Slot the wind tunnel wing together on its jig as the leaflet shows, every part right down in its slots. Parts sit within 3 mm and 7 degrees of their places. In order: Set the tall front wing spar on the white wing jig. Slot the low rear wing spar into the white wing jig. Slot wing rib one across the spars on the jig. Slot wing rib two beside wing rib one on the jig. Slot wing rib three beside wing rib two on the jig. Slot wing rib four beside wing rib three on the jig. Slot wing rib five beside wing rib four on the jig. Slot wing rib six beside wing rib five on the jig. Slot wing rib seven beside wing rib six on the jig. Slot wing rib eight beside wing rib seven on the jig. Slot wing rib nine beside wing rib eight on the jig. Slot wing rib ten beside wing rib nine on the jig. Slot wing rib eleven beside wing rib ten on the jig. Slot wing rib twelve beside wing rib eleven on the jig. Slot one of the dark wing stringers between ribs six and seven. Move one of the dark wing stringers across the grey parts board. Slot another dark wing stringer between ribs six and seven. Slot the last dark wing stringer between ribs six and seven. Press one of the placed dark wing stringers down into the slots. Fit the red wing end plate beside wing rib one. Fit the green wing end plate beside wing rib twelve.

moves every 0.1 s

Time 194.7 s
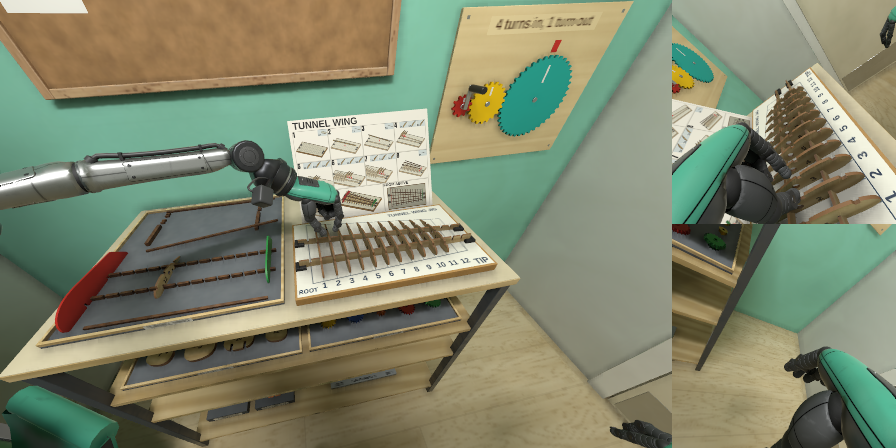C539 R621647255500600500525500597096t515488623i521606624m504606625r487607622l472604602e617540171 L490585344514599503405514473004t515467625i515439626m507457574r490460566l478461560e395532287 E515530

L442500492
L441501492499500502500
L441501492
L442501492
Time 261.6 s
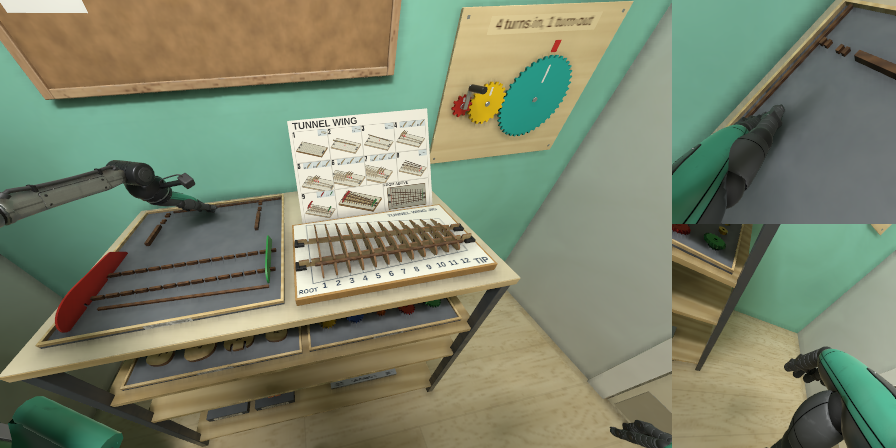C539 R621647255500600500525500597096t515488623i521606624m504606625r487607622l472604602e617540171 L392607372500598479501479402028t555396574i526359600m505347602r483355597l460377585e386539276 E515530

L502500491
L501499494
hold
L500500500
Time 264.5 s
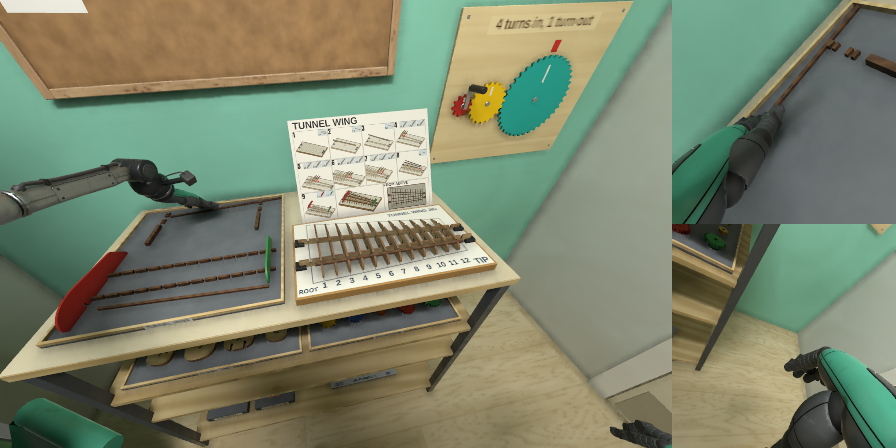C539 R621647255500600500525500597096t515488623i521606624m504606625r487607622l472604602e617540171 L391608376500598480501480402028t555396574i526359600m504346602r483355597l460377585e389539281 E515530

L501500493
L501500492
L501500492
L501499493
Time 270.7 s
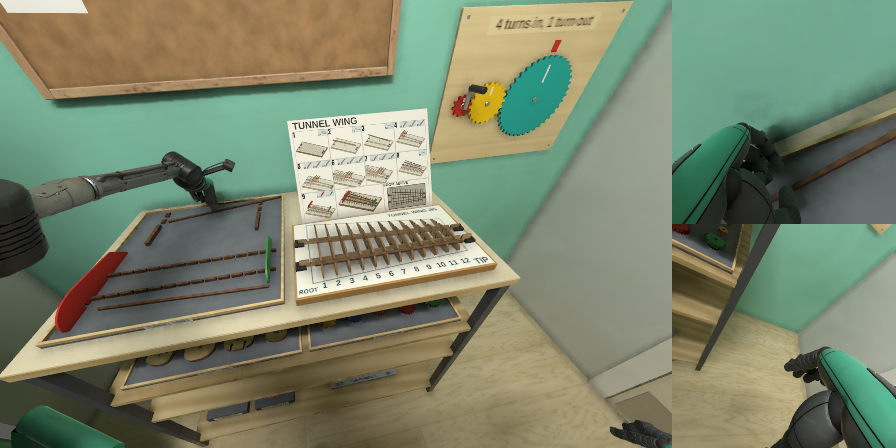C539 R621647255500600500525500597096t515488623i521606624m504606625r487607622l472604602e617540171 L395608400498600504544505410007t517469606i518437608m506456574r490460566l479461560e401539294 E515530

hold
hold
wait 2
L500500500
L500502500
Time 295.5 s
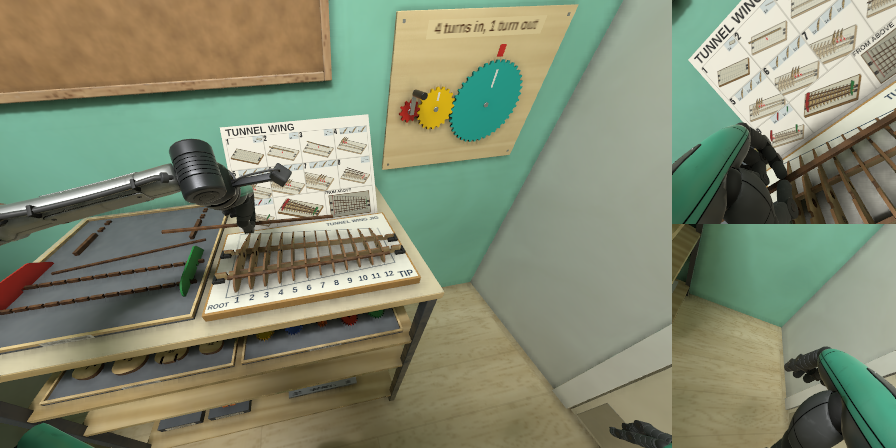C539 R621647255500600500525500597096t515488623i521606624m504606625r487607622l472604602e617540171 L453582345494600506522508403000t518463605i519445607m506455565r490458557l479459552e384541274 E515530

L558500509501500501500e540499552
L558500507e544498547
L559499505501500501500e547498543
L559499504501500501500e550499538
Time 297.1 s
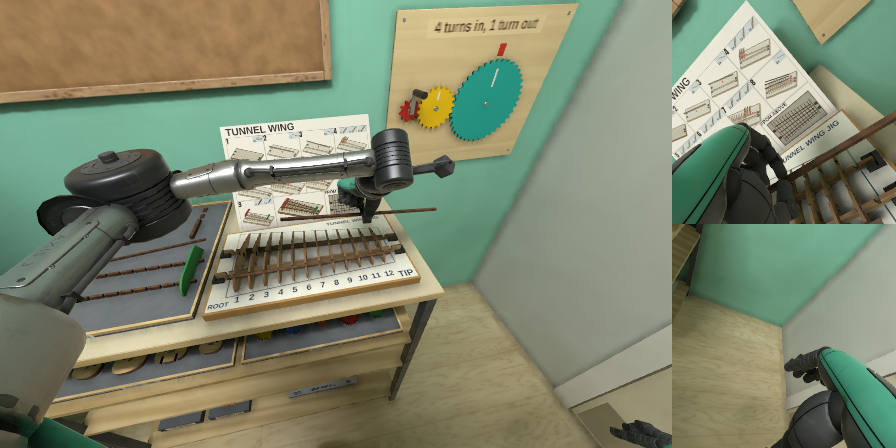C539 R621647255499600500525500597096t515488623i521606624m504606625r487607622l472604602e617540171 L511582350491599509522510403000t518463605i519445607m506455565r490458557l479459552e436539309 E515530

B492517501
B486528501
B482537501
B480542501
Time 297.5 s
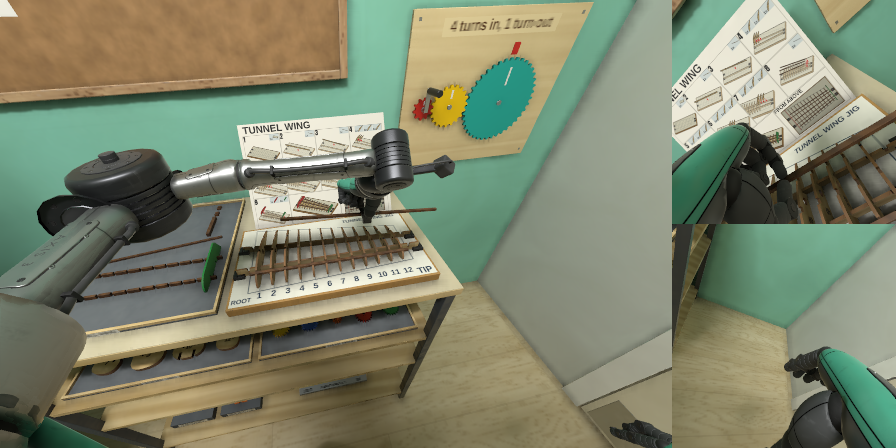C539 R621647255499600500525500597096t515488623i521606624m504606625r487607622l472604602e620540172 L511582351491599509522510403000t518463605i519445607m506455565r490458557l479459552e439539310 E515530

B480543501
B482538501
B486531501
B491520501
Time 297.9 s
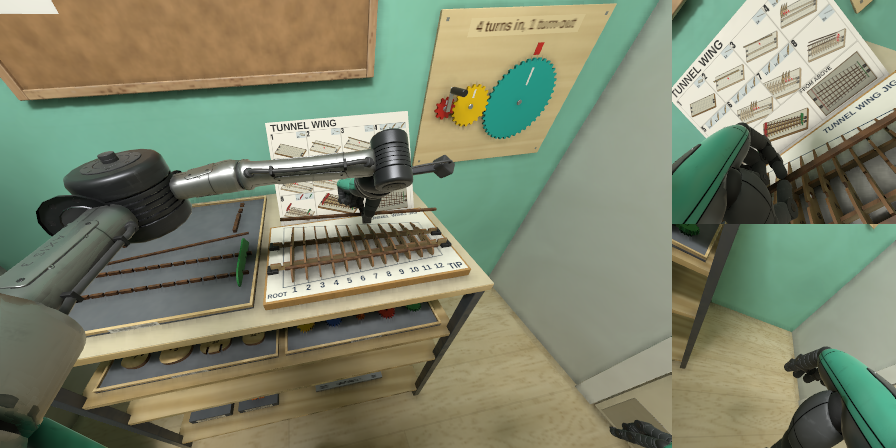C539 R621647255500600500525500597096t515488623i521606624m504606625r487607622l472604602e619540172 L511582351491599509522510403000t518463605i519445607m506455565r490458557l479459552e438540310 E515530

hold
hold
hold
hold
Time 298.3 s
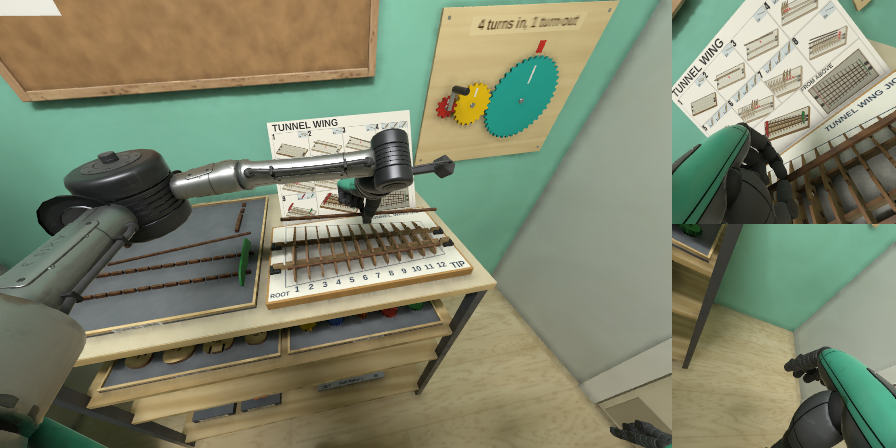C539 R620648255499600500525500597096t515488623i521606624m504606625r487607622l472604602e616540171 L511582350491599509521510403000t518463605i519445607m506455565r490458557l479459552e435540309 E515530

hold
hold
hold
hold
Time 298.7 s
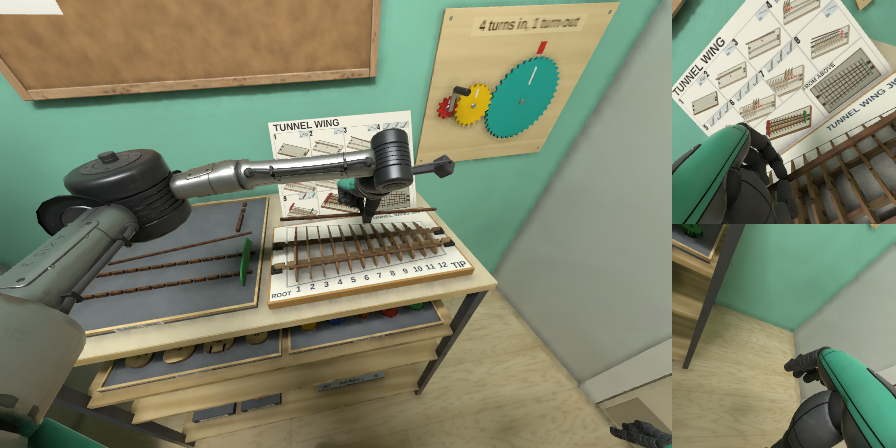C539 R621647255500600500525500597096t515488623i521606624m504606625r487607622l472604602e618540171 L511582350491599509522510403000t518463605i519445607m506455565r490458557l479459552e436540309 E515530

L501511500
L500522500
L500527500
L501523499
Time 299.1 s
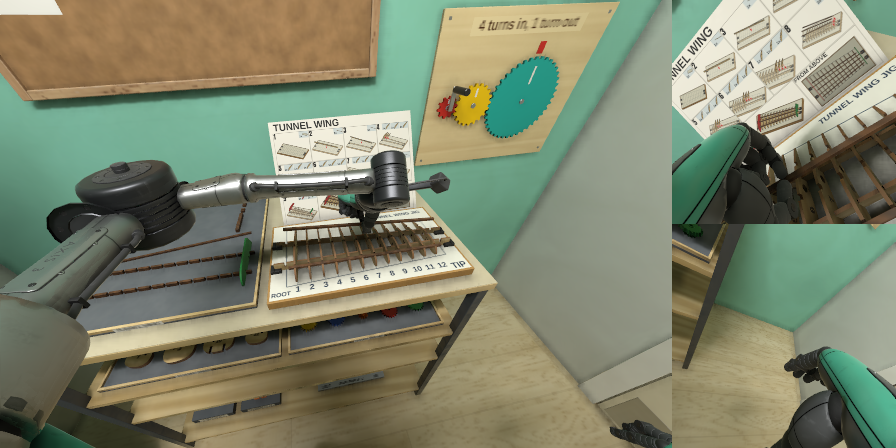C539 R621647255500600500525500597096t515488623i521606624m504606625r487607622l472604602e617540171 L511590350491599509522510403000t518463605i519445607m506455565r490458557l479459552e436543309 E515530

L501514499500500500500
hold
hold
hold
Lt501498500i501504499
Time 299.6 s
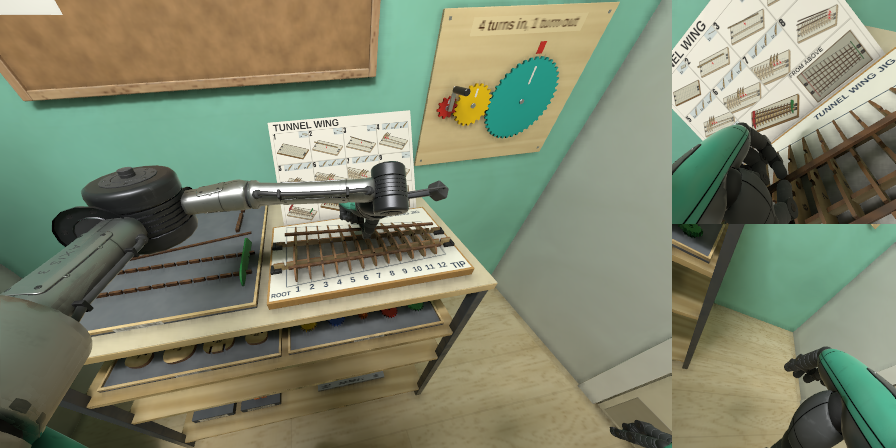C539 R621647255500600500525500597096t515488623i521606624m504606625r487607622l472604602e617540171 L511592350491599508522510403000t518463605i519445607m506455565r490458557l479459552e437545309 E515530

hold
L499499500
Lt500496499i500504498
hold
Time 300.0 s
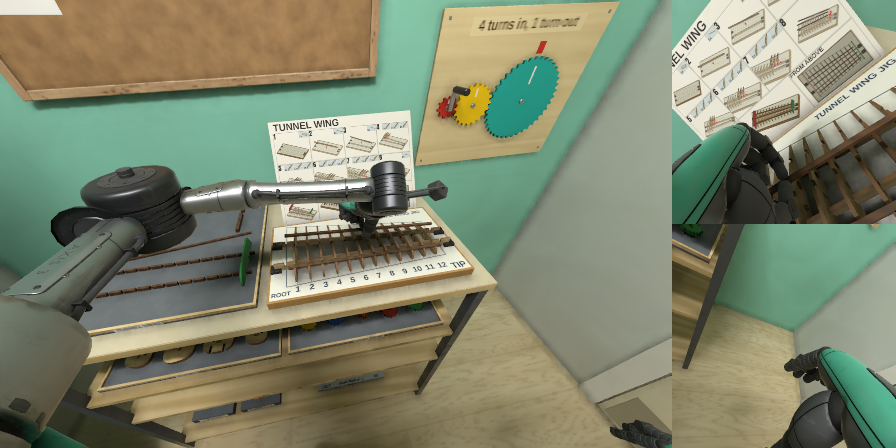C539 R621647255500600500525500597096t515488623i521606624m504606625r487607622l472604602e617540171 L511592350491599508522510403000t518463606i519446608m506455565r490458557l479459552e436545309 E515530

hold
L500501500
L500503500500501500500
L500505500500502499500
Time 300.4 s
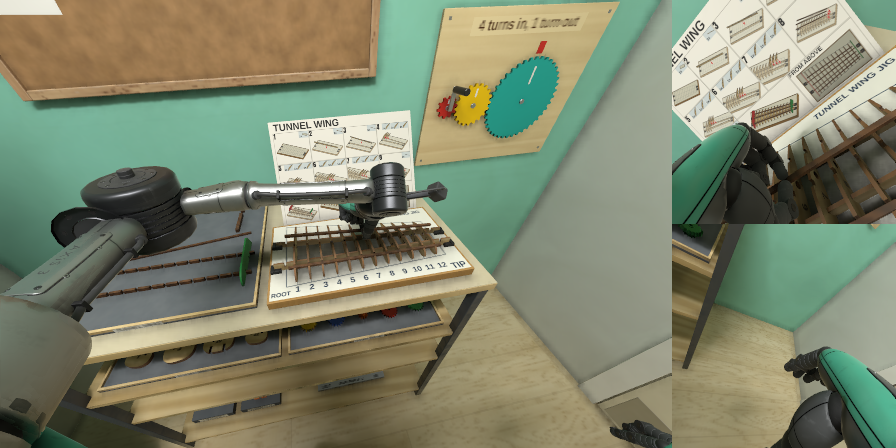C539 R621647255500600500525500597096t515488623i521606624m504606625r487607622l472604602e617540171 L511593350491599509521510403000t518463607i519446608m506455565r490458557l479459552e436545309 E515530

L500506501500502499500
L500506501499502499500
L500505500499502499500
L500505500500502498500
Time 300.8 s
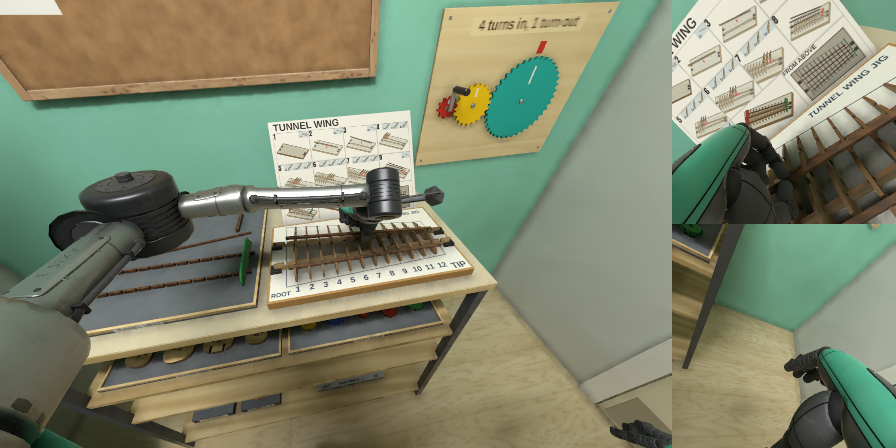C539 R621647255500600500525500597096t515488623i521606624m504606625r487607622l472604602e617540171 L511595351493599508518509402000t518463607i519446608m506455565r490458557l479459552e435546309 E515530

L500505500500502499500
L500506500500502499500
L500505500
L500505500e500499500
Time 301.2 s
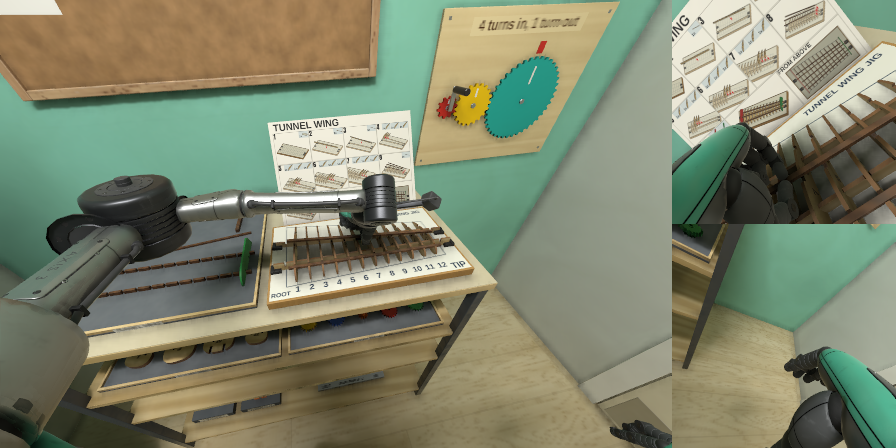C539 R621647255500600500525500597096t515488623i521606624m504606625r487607622l472604602e617540171 L511598351494599508516509402000t518463607i519446608m506455565r490458557l479459552e434547309 E515530

L500504500
L500503500
hold
hold
hold
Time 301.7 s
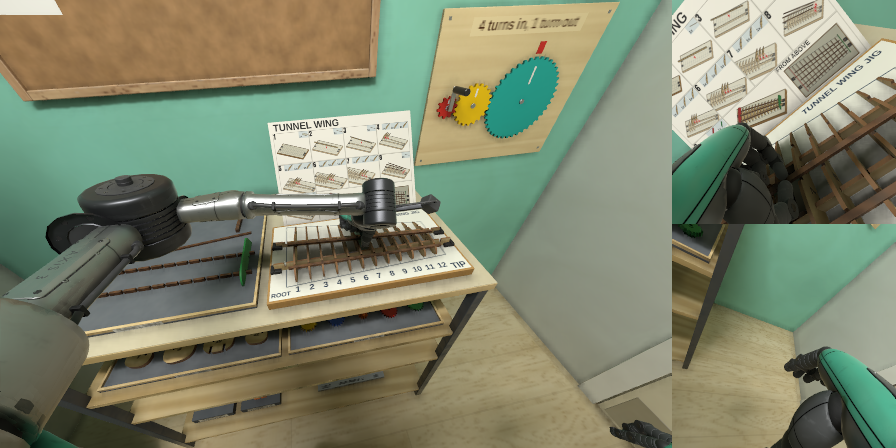C539 R621647255500600500525500597096t515488623i521606624m504606625r487607622l472604602e617540171 L511599351494599508516509402000t518463607i519446608m506455565r490458557l479459552e434547309 E515530

L500499500499500500500
L500498500498500500500
L500497500497500501500
L501496500497500501500
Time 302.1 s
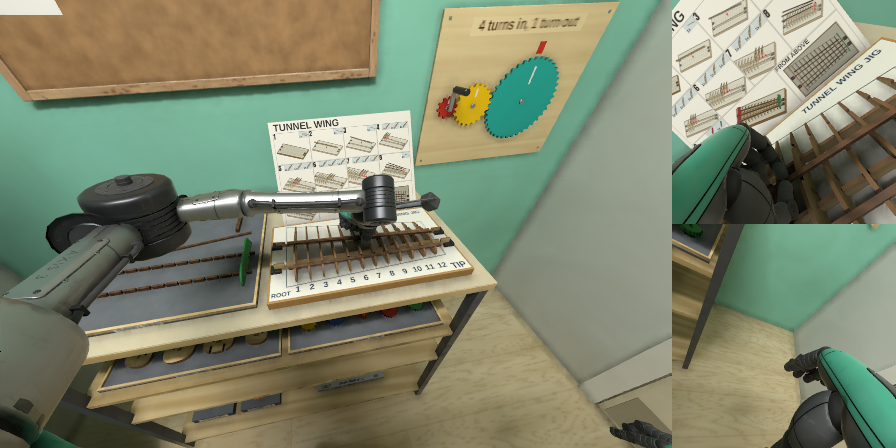C539 R621647255500600500525500597096t515488623i521606624m504606625r487607622l472604602e617540171 L511599351494600506516507402000t518463607i519446608m506455565r490458557l479459552e434547309 E515530

L501496500497500500500
L500497500497501500500
L500498500497501501500
L500497501497500501500
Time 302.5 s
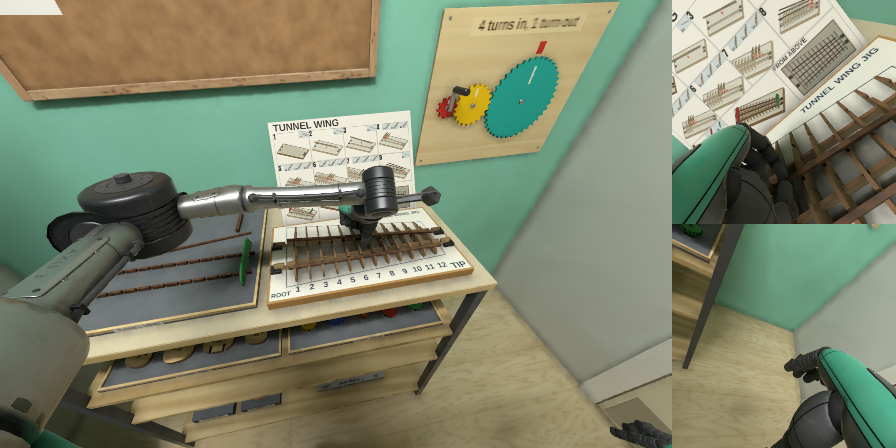C539 R621647255500600500525500597096t515488623i521606624m504606625r487607622l472604602e617540171 L511598351493600502515503401000t518463607i519446608m506455565r490458557l479459552e435546309 E515530

hold
L500501500499500500500
L500504500
L499506500
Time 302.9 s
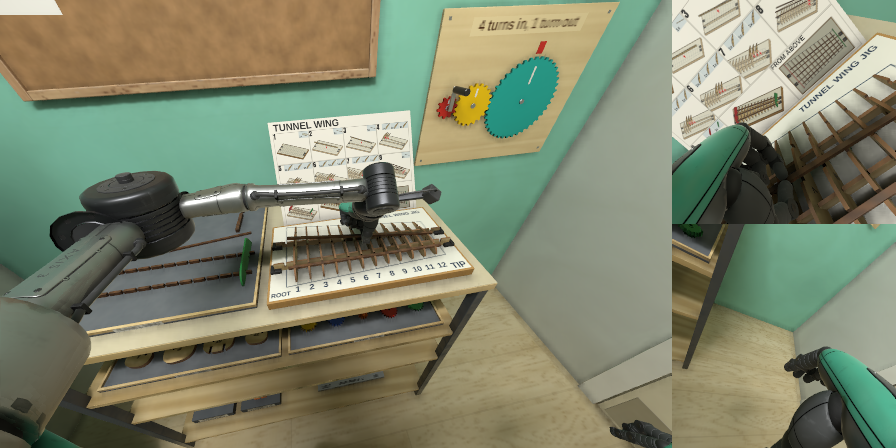C539 R621647255500600500525500597096t515488623i521606624m504606625r487607622l472604602e617540171 L512598351493600500515501401000t518463607i519446608m506455565r490458557l479459552e435546309 E515530

L499504500
hold
L500500500
hold
hold
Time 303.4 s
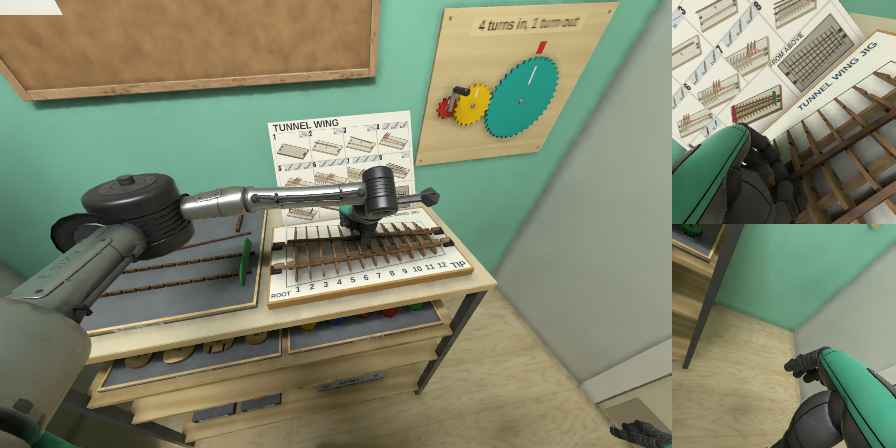C539 R621647255500600500525500597096t515488623i521606624m504606625r487607622l472604602e617540171 L511599351493600500515501401000t518463607i519446608m506455565r490458557l479459552e435547309 E515530

L500500500500500499500
L500501500
L500502500501500498500
L500502500501500498500
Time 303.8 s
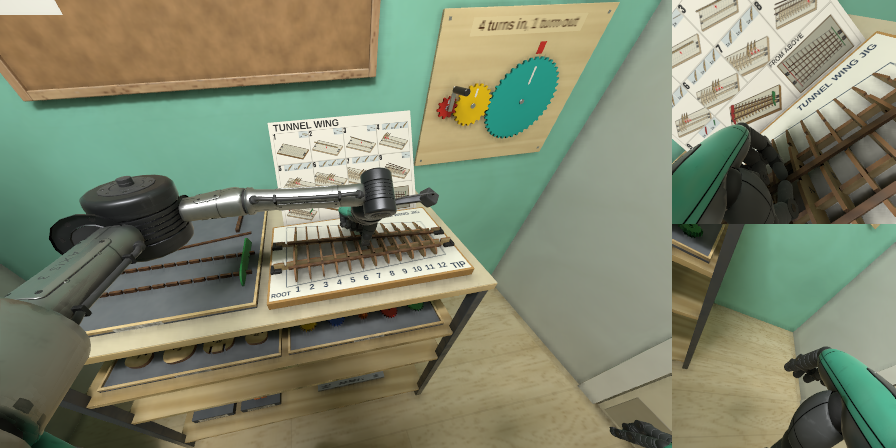C539 R621647255500600500525500597096t515488623i521606624m504606625r487607622l472604602e617540171 L512600351495600500515501401000t518463607i519446608m506455565r490458557l479459552e434547309 E515530

L499503500501500498500
L499503500500500498500
L499504500500500498500
L500500500500500500500
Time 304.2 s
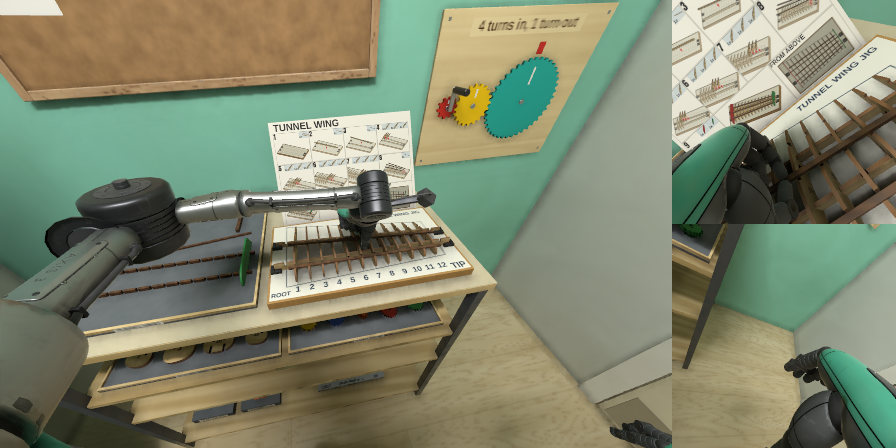C539 R621647255500600500525500597096t515488623i521606624m504606625r487607622l472604602e617540171 L512600351498600501515502401000t518463606i519446608m506455565r490458557l479459552e433548309 E515530

hold
L500499500
hold
hold
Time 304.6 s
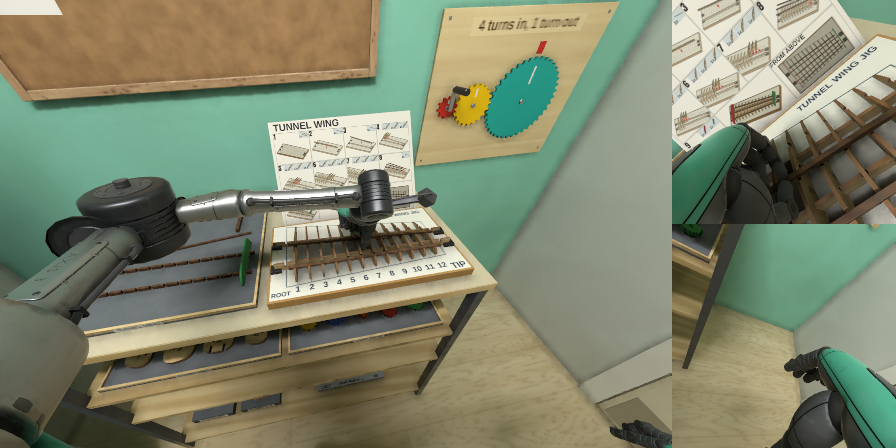C539 R621647255500600500525500597096t515488623i521606624m504606625r487607622l472604602e617540171 L511600351497600501515502401000t518463607i519446608m506455565r490458557l479459552e433548309 E515530

hold
L499500499501500500500
L499499499505500500500
L499499498507500500500
L500499498505500500500
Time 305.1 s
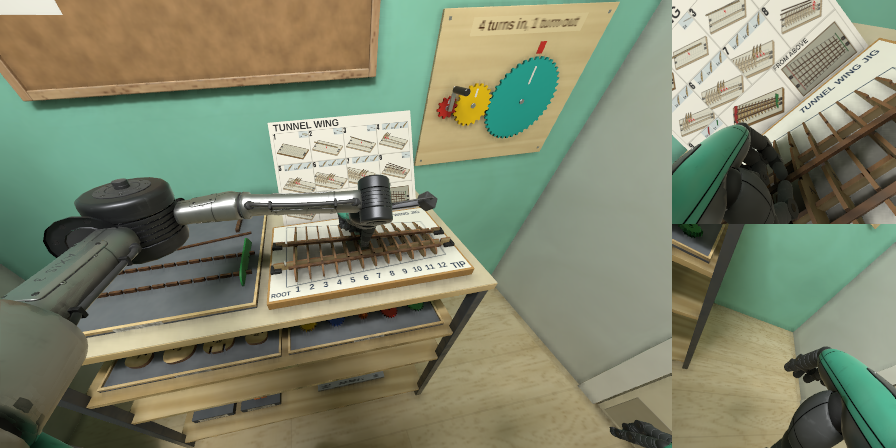C539 R621647255500600500525500597096t515488623i521606624m504606625r487607622l472604602e617540171 L511600351497600505515506401000t518463607i519446608m506455565r490458557l479459552e432548308 E515530

L500501499
L500503500
L500504500
L500504500
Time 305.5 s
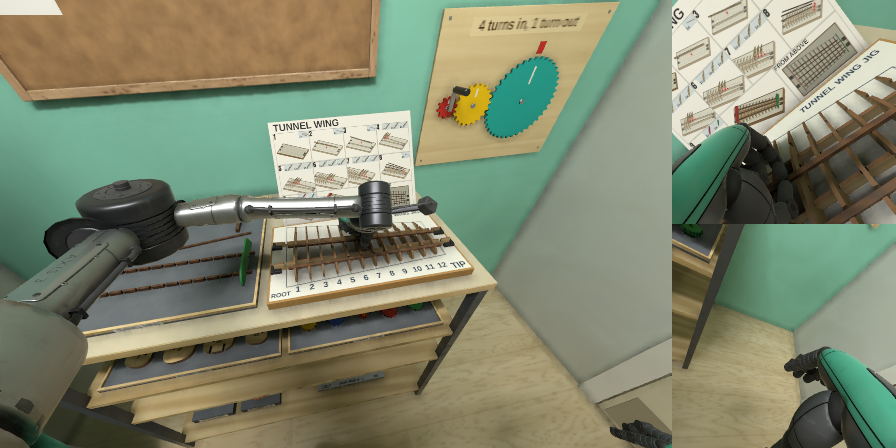C539 R621647255500600500525500597096t515488623i521606624m504606625r487607622l472604602e617540171 L511601350497600508515509402000t518463607i519446608m506455565r490458557l479459552e432549308 E515530

L500503500
L500502500
hold
hold
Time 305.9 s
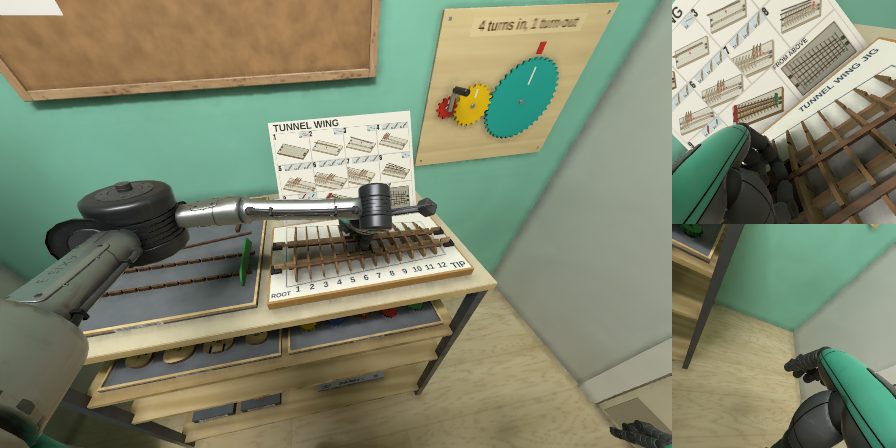C539 R621647255500600500525500597096t515488623i521606624m504606625r487607622l472604602e617540171 L511601351497600508515509402000t518463606i519446608m506455565r490458557l479459552e432549308 E515530

Lt500498499i500502499
Lt500499500i500501500
Lt500501500i500499500
Lt500502500i500498500
Lt500503500i500498500
Lt500503501i499497500
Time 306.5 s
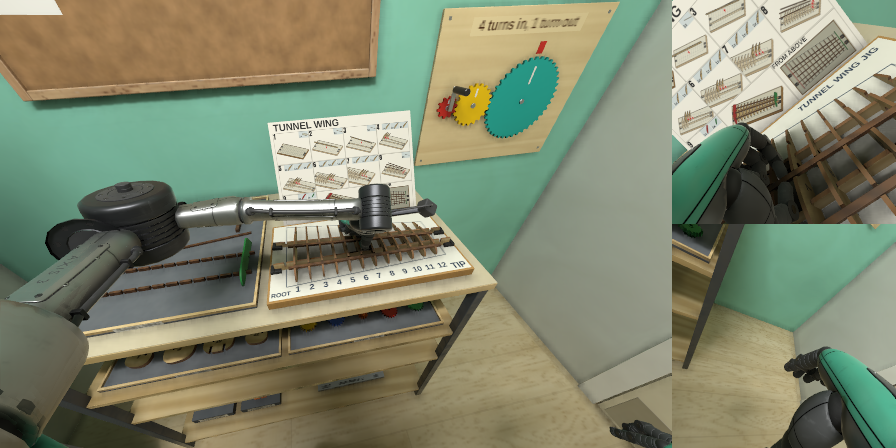C539 R621647255500600500525500597096t515488623i521606624m504606625r487607622l472604602e617540171 L511602350497600508515508402000t518465606i519444608m506455565r490458557l479459552e432549308 E515530

Lt500505501i499493500m500501503r500500502l500500502
Lt500503500m500501506r500501504l500501504
Lm500500506l500501503
Lm500500506
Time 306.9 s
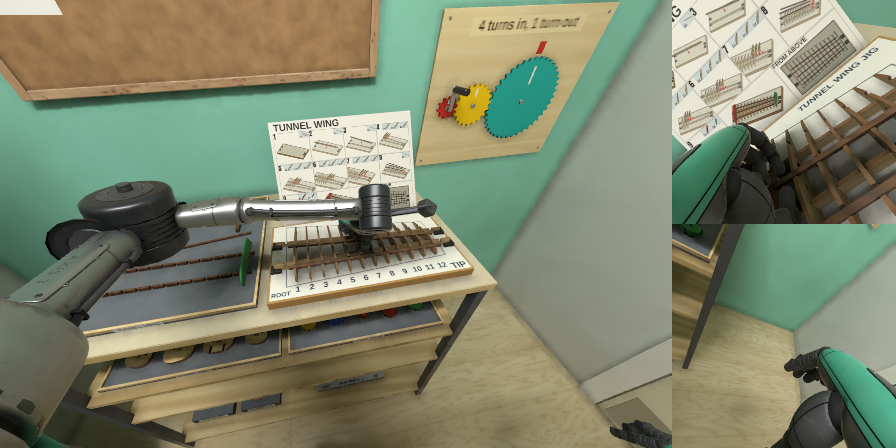C539 R621647255500600500525500597096t515488623i521606624m504606625r487607622l472604602e617540171 L511602350497600508515508402007t518469607i518438608m506457570r490459561l478460555e432549308 E515530

Lm500500502r500500502l500500502
Lm500500502l500500503
L500499500m500500502r500500502l500500502
L500497500r500500502l501500502
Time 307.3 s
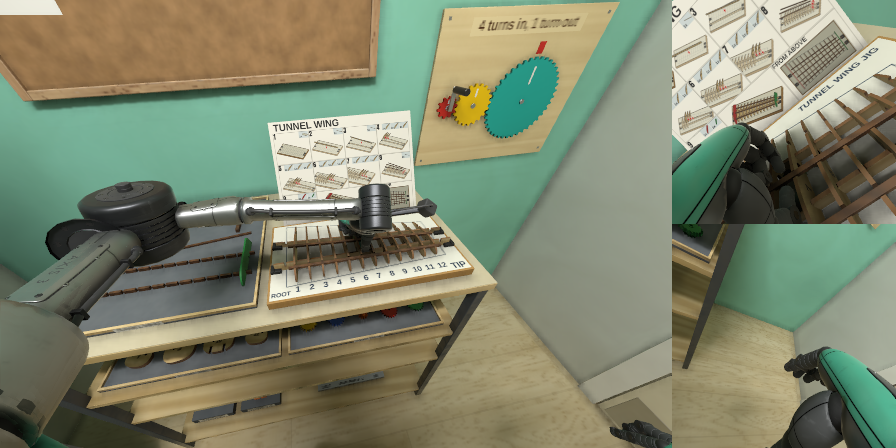C539 R621647255500600500525500597096t515488623i521606624m504606625r487607622l472604602e617540171 L511602350497600508515509402007t518469606i518437608m506457573r490459563l478460558e432549308 E515530

L500492500r500500502
L499482499r500500502
L496472500l500501501
L488464500500499500500r500501501e490483499
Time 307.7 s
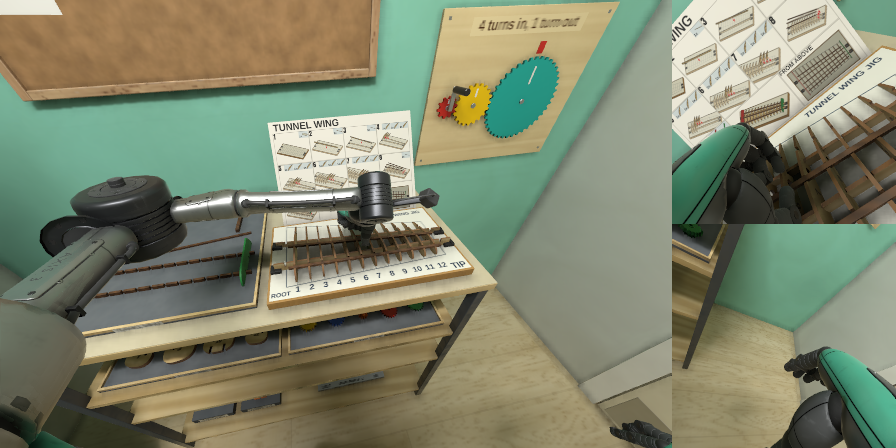C539 R621647255500600500525500597096t515488623i521606624m504606625r487607622l472604602e617540171 L511595350497600508515509402007t518469606i518437608m506457574r490459565l479460559e432547308 E515530

L476465501e480483496
L459479503499498500500e465489490
L447493504499497500500l501500500
L442499505499496500500
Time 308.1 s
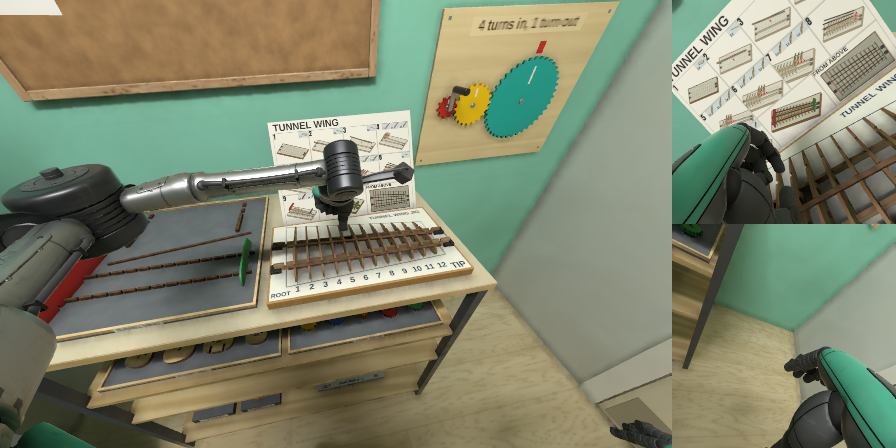C539 R621647255499600500525500597096t515488623i521606624m504606625r487607622l472604602e617540171 L496585351497600508518508402007t518469606i518437608m506457574r490460566l478461560e418542304 E515530

L441500504499496500500
L442500504499496500500
L442500504500497500500e459497469
L442500504500497500500e461495466
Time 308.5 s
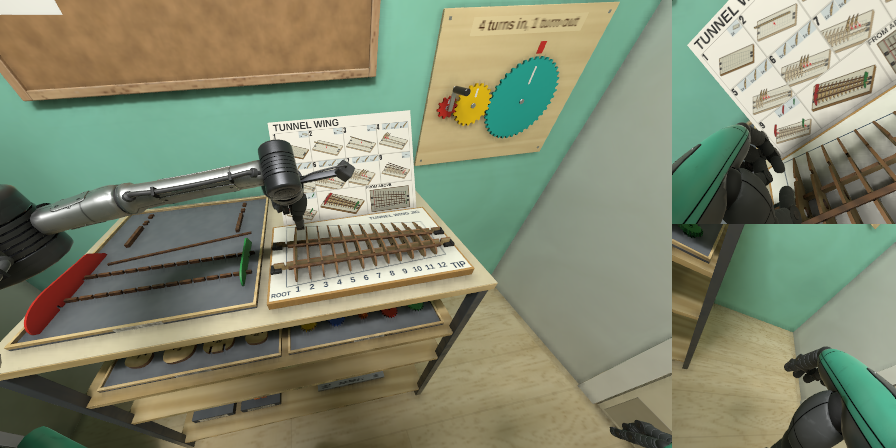C539 R621647255500600500525500597096t515488623i521606624m504606625r487607622l472604602e617540171 L472586353497600507523508403007t518469606i518437608m506457574r490460566l479461560e400543293 E515530

L442499504500496500500
L442500504499496500500
L442500505499496500500
L442500505499497500500
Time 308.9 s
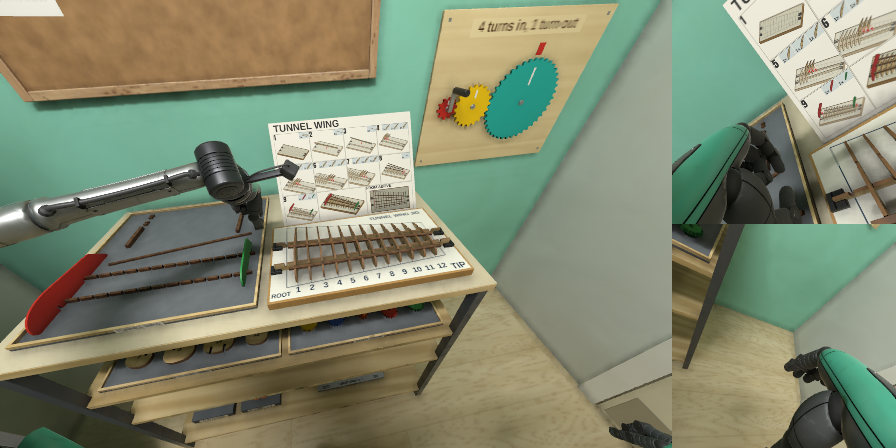C539 R621648255500600500525500597096t515488623i521606624m504606625r487607622l472604602e618540171 L448586354497600506528507404007t518469606i518437608m506457574r490460566l479461560e387542278 E515530

L442500504500497500500
L442500504500496499500
L442500504500496499500
L442500504499496500500
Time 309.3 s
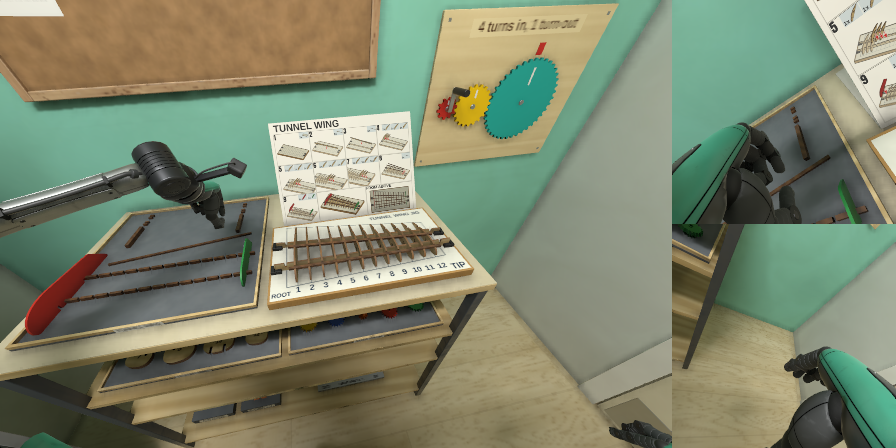C539 R621648255500600500525500597096t515488623i521606624m504606625r487607622l472604602e618540171 L424586355498600506533506406007t518469606i518437608m506457574r490460566l479461560e379541263 E515530

L442499504499497500500
L443499504500497500500e492499477
L444503504500497500500e494501480
L449513504500497500500e496502485
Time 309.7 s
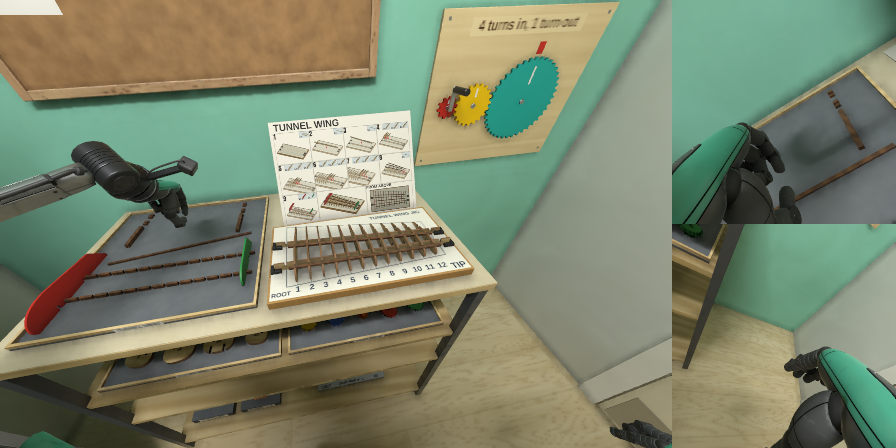C539 R621647255500600500525500597096t515488623i521606624m504606625r487607622l472604602e617540171 L400586356497600505537505407007t518469606i518437608m506457574r490460566l479461560e376540253 E515530

L460525503500497500500
L478539501500498500500
L493543500
L500536500
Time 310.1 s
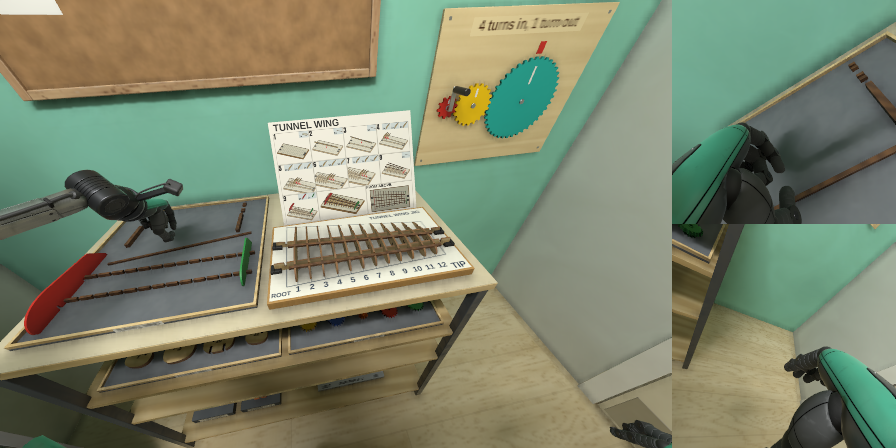C539 R621647255500600500525500597096t515488623i521606624m504606625r487607622l472604602e617540171 L389597357498600504539505408007t518469606i518437608m506457574r490460566l479461560e376540252 E515530

L501524500
L501511500
hold
hold
hold
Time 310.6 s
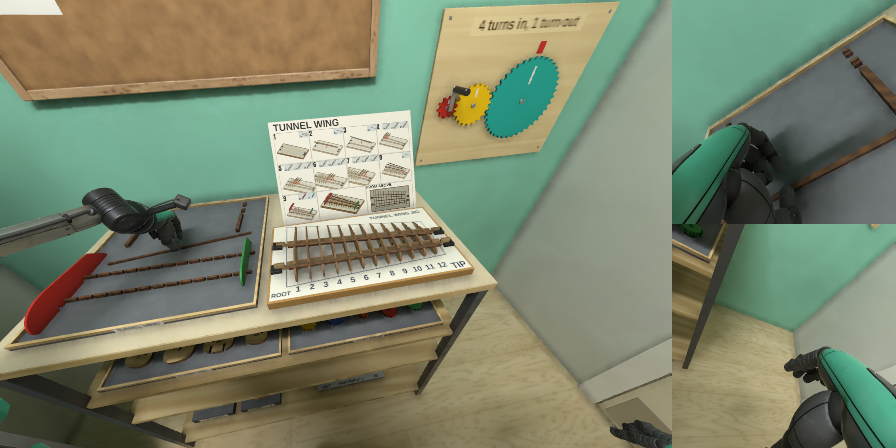C539 R621647255500600500525500597096t515488623i521606624m504606625r487607622l472604602e617540171 L390606357498600504539505408007t518469606i518437608m506457574r490460566l479461560e376540253 E515530

hold
L500500500
L501500500
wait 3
L500500500
L499502500
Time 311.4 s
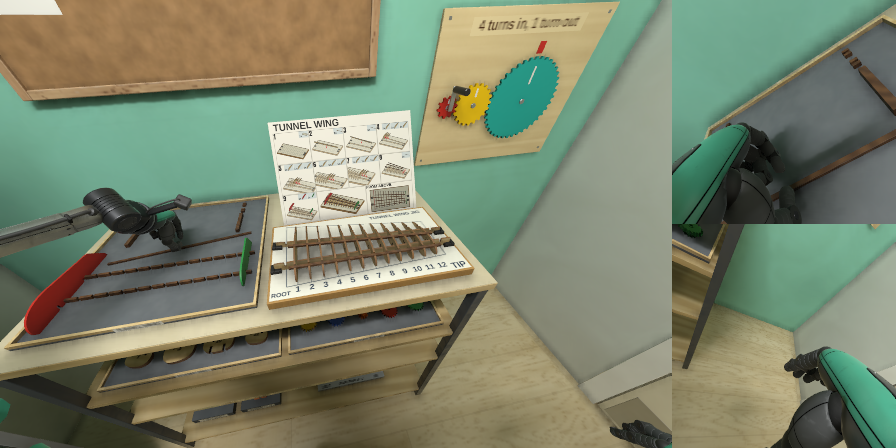C539 R621647255500600500525500597096t515488623i521606624m504606625r487607622l472604602e617540171 L390606357498600504539505408007t518469606i518437608m506457574r490460566l479461560e376540253 E515530

L499504500
L499505500
L499504500
L499504500
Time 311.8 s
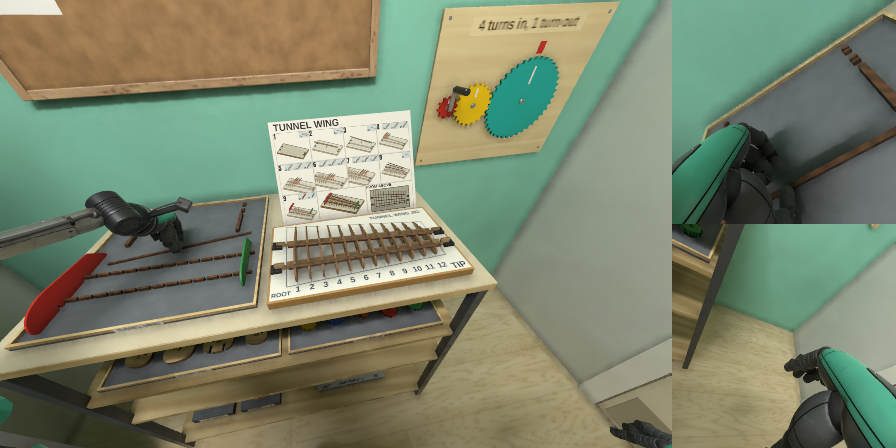C539 R621647255500600500525500597096t515488623i521606624m504606625r487607622l472604602e617540171 L389608357497600504539505408007t518469606i518437608m506457574r490460566l479461560e376540253 E515530

L499504500
L499505500
L500505500
L500505500
